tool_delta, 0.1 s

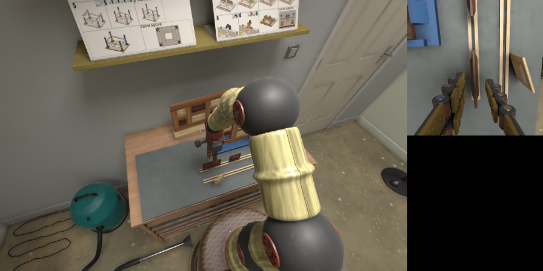R 51 816 481, 1 100 0, 32 0 -95, 32. Camera 947, 0 79 61, 100 0 0

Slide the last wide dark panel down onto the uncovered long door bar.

R499500520
